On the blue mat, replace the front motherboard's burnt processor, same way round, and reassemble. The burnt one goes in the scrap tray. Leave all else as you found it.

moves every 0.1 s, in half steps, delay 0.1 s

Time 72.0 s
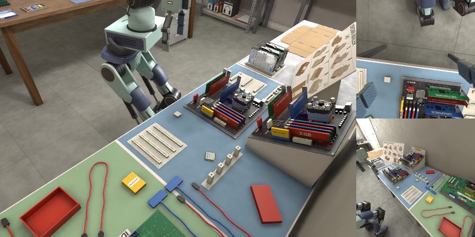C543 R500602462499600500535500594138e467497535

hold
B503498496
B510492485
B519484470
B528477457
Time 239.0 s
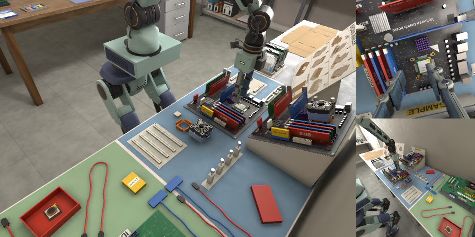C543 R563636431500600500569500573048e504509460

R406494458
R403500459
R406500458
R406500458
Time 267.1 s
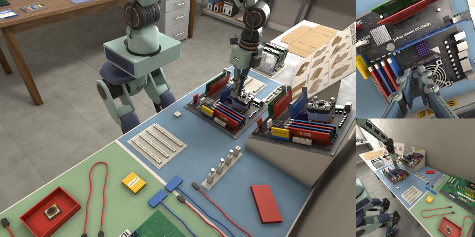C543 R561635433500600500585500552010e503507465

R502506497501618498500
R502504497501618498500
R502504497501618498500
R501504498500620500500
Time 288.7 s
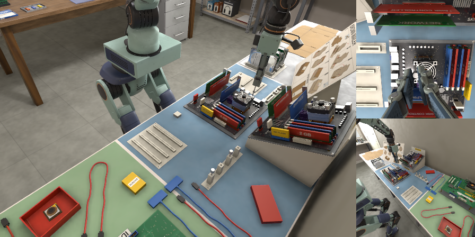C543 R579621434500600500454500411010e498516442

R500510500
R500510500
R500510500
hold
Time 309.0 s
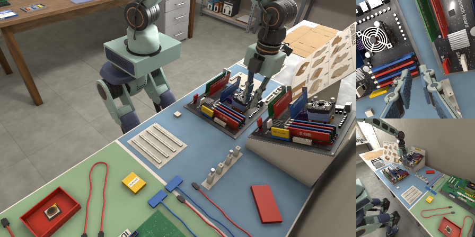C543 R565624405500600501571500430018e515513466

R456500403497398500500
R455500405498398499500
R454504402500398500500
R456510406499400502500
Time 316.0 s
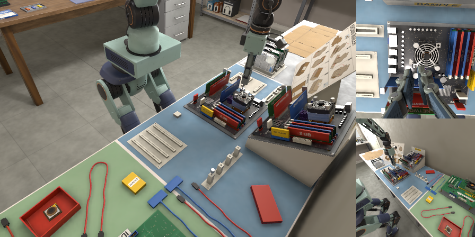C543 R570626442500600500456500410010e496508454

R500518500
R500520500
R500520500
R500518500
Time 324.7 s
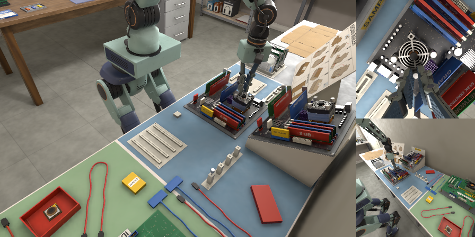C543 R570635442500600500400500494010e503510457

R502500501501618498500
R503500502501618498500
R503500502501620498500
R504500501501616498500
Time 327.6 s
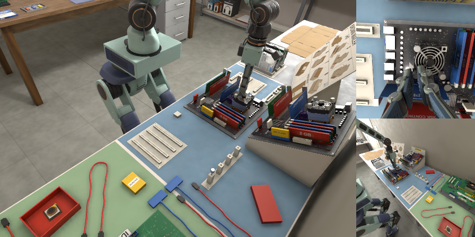C543 R570635441500600500457500410010e519511490

R499498502500466500500
R499500502500432500500
R498500499500398500500
R498500499498384499500
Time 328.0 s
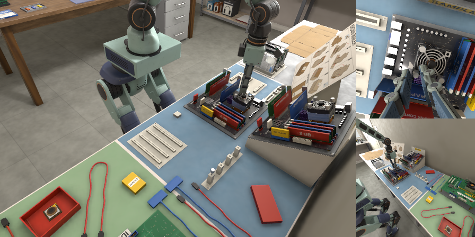C543 R570635442500600500484500401018e518510488

R500500500498384499500
R500500500499382502500
R500500500499384502500
R502500501500382500500
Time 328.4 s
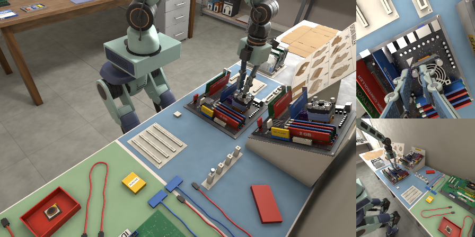C543 R570635441500600500567500426018e514509482

R500500500500384500500
R500500500500382500500
R500500500500382500500
R500500500500384500500
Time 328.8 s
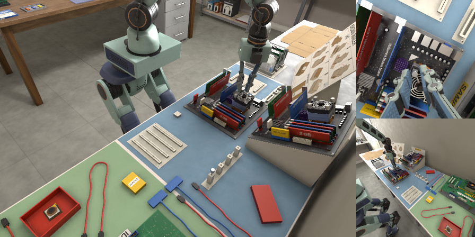C543 R570635442500600500600500506018e512508476

R500502500500382500500
R500500500500382500500
R500500500500382500500
R500500500500382500500
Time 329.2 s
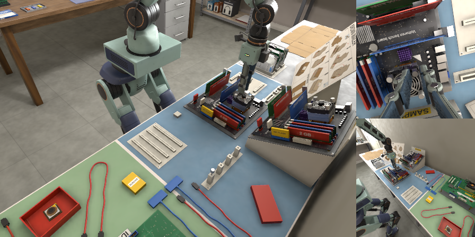C543 R570635442500600500559500581018e509508471

R500502500500380500500
R500500500498382499500
R500500500498382499500
R499500502499384502500
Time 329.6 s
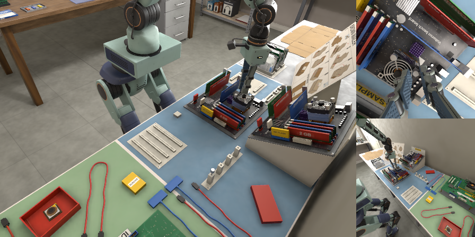C543 R570635442500600500473500596018e507508466

R500502500499382502500
R500502500500382500500
R498500499500384500500
R500500500500382500500
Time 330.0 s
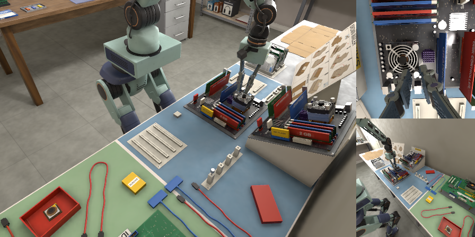C543 R570635442500600500409500540018e505509461

R500500500499382502500
R500502500499384502500
R500500500500384500500
R500500500500396500500
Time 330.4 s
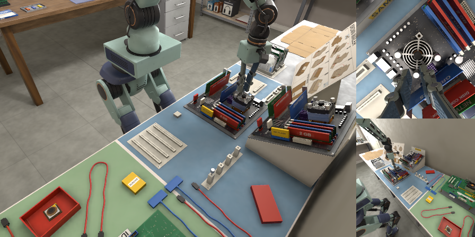C543 R570635442500600500412499453018e502510455

R500500500500412500482
R500500500500462500500
R500500500500516500500
R500502500500568500500
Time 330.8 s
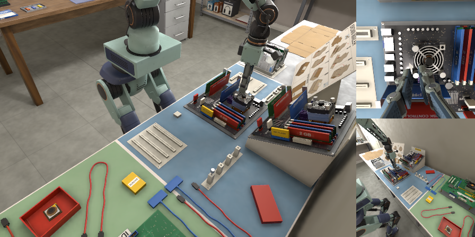C543 R570635442500600500452500412011e500512450

R500502500501602498500
R499502502501616498500
R500500503500618500500
R502500501500616500500
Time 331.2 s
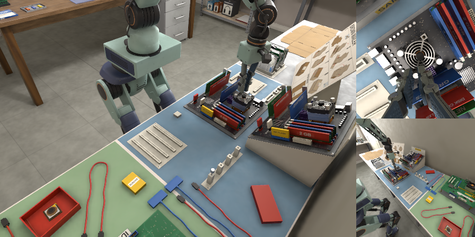C543 R570635442500600500408500462010e502510455

R502500501501616498500
R502500501501618498500
R503500502501618498500
R503500502501618498500
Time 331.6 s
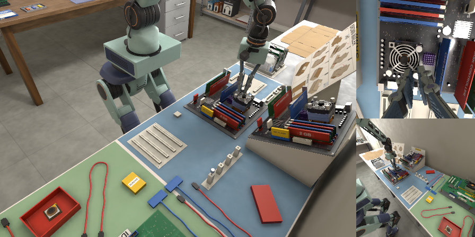C543 R570635442500600500412500547010e505509461

R504500501501616498500
R504500501501616498500
R506500499501616498500
R506500499501616498500
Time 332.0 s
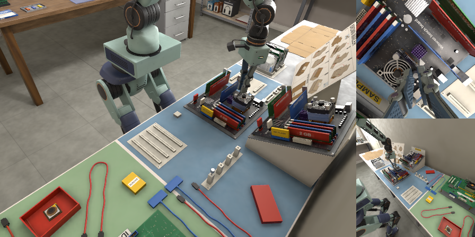C543 R569635442500600500482500598010e507508467

R506500499501620498500e515500529
R506502499501618498500
R505502496501616498500
R505502496501618498500
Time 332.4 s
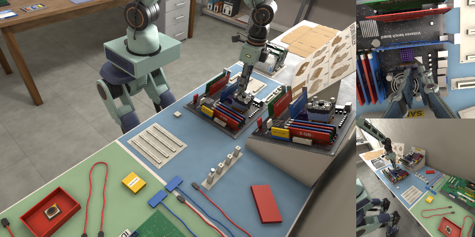C543 R569635442499600500565500576010e510508472

R505502496498620499500
R504502495498618499500
R502502497500616500500
R502502497500618500500
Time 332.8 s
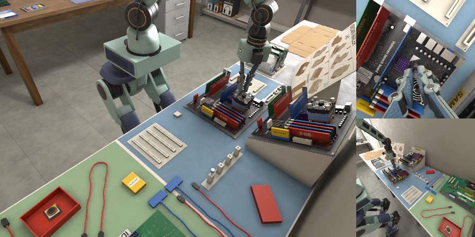C543 R570635442500600500600500497010e512508477

R501502496500618500500
R501502496500618500500
R500502497500618500500
R500502497500620500500
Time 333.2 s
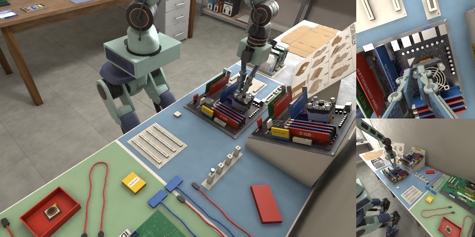C543 R570635442500600500561500421010e515509482

R500502497502616501500
R498502499502604501500
R498502499502586501500
R498502499500552500500
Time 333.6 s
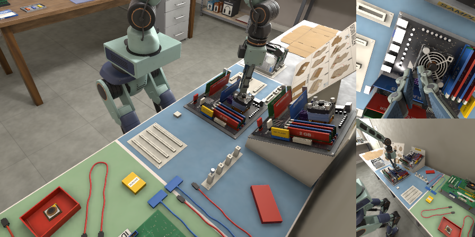C543 R570635441500600500480500402010e518511488

R500502500500518500500
hold
hold
R500502500500484500510
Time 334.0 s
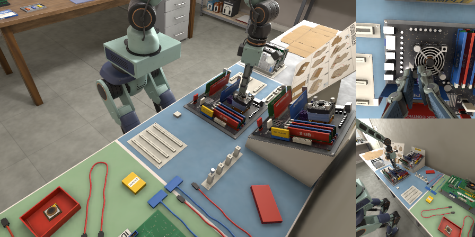C543 R570635441501600500457500410010e519511490

R500502500500464500508
R500502500499430502500
R500500500499398502500
R500500500500386500500
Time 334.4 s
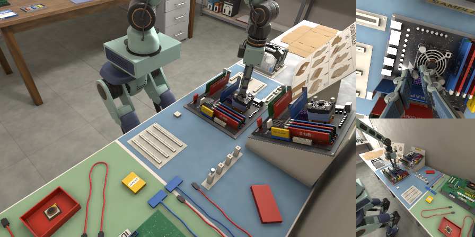C543 R570636441500600500485500401018e518511488

R500498500500382500500
R500498500498382499500
R500500500498382499500
R500500500500382500500
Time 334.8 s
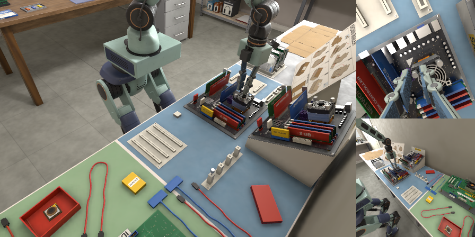C543 R570635442500600500566500425018e515509482

R500500500500384500500
R500500500500382500500
R500500500500382500500
R500500500500380500500
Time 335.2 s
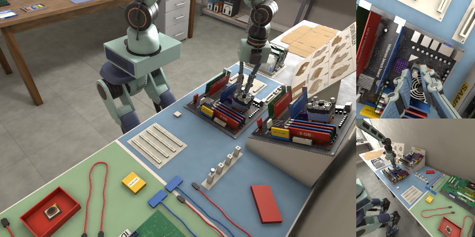C543 R570636442500600500600500504018e512508476

R500500500500380500500
R500500500500382500500
R500500500498384499500
R500500500497382500500
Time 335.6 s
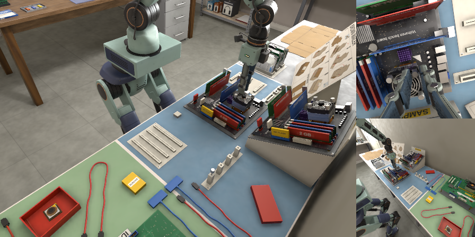C543 R570635442500600500558500581018e509508471

R500500500499382502500
R500500500500382500500
R498500499500382500500
R500500500499384502500
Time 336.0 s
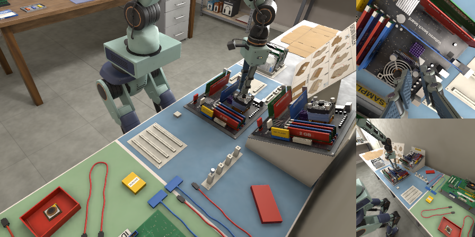C543 R570635442500600500473500596018e507508466

R502500501499382502500
R500500500500384500500
R498500499500382500500
R500500500500384500500
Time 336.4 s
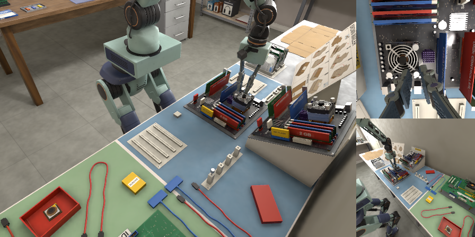C543 R570635442500600500408500540018e505509460

R500500500500384500500
R500500500500382500500
R500500500500384500500
R500500500500396500500e491506478
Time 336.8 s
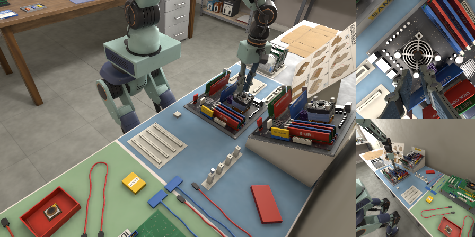C543 R570635442500600500411500454018e502510454

R500500500500414500482
R500500500500462500500
R500502500500516500500
R502500501500568500500
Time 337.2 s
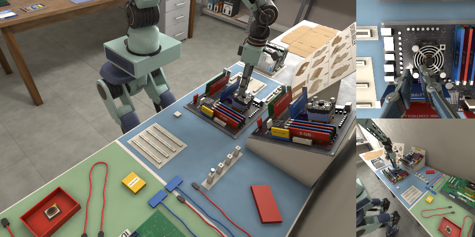C543 R570635442500600500452500413013e500511450

R500500500500602500500
R500500500500616500500
R502500501500616500500
R502500501500618500500
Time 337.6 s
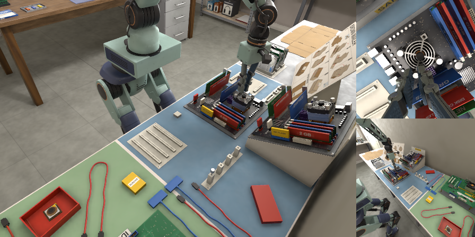C543 R570635442500600500408500461010e503510455

R502500501500616500500
R502500501500616500500
R503500502501620498500
R504500501501618498500
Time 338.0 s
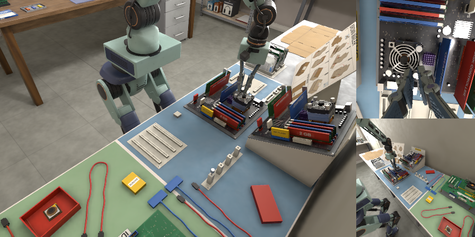C543 R570635442499600500407499537010e505509461

R504500501501618498500
R504500501500620500500
R504500501500618500500
R506500499501618498500
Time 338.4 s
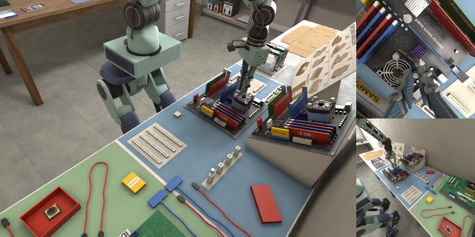C543 R569635442499600500482500598010e508508467

R506500499501616498500
R504500498500616497500
R504500498500618497500
R504500498501618498500
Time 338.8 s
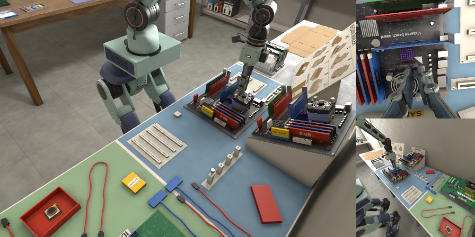C543 R569635442499600500565500576010e510508472

R504500498501616498500
R502500497500618500500
R502500497500616500500
R502500497500620500500
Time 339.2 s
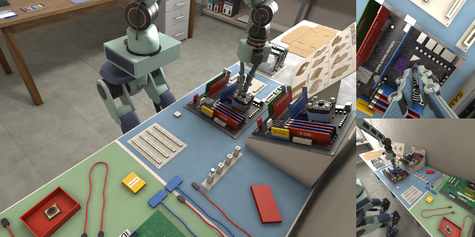C543 R570635442500600500600500498010e512508476

R502500497500618500500e517506531
R501500496500620500500
R500500497500618500500
R500500497500618500500
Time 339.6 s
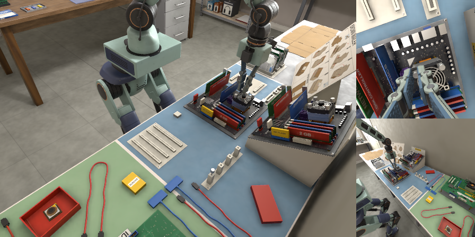C543 R570635442500600500560500420010e515509483

R500502497502616501500
R500502497502606501500
R500502500502590501500
R500502500500552500500
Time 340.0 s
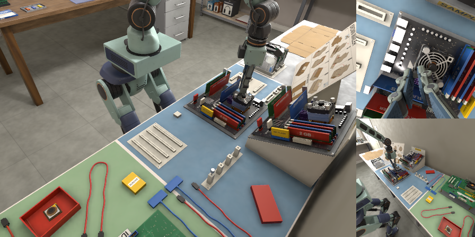C543 R570635442500600500480500402010e519511488

R500502500500518500500
hold
hold
R500502500500500500510
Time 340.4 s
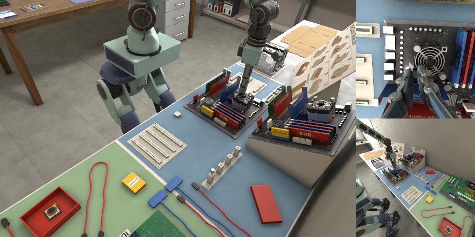C543 R570635441500600500457500410010e520511490

R500500500500500500508
hold
hold
R500496500500498500500
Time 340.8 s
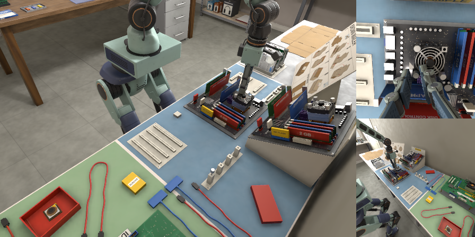C543 R570635441500600500457500410018e520511490

R498480499500490500500
R496464492500478500500
R486464466500460500500
R473474434500442500500
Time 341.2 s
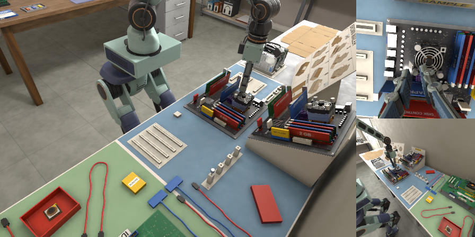C543 R569631441500600500465500406018e517510490

R466486413500430500500
R460496404500422500500
R460500404498420499500
R459500403497418500500
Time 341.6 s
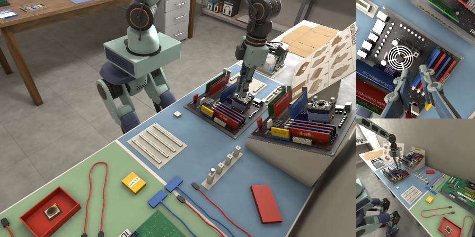C543 R562628424500600501514501401018e514509479

R459500403497418500500
R459500403500418500500
R458500400500418500500
R460500404498418499500
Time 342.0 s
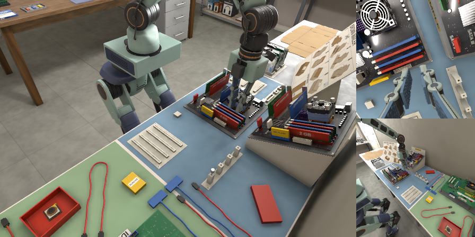C543 R553628402500600501569501428018e513511465

R460500404497418500500
R459498403497418500500
R460500404498420499500
R459500403498418499500
